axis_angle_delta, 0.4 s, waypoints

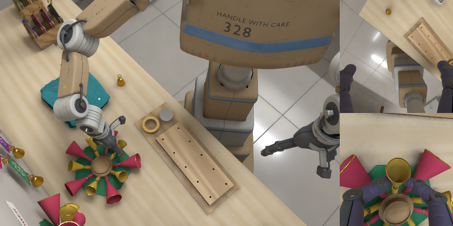R 303 -404 57, 3 23 -97, 74 65 18, 13, tips 0 -14 146, 0 15 146. L 400 91 426, 0 0 -100, 0 -100 0, 126, tips 0 75 146, 0 -74 147. Base. Camera 658 -201 1130, -43 -2 -90, -9 100 2

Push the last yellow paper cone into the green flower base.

right position: 0.4 -0.3 -0.5; rotation: -0.67 -0.52 -0.53 0.1; gripper: 0.0; thumb: 0.0 0.4 -0.2; index: 0.0 -0.5 -0.2
left rotation: -0.76 -0.64 0.09 0.1
base: 0.0 0.0 0.0
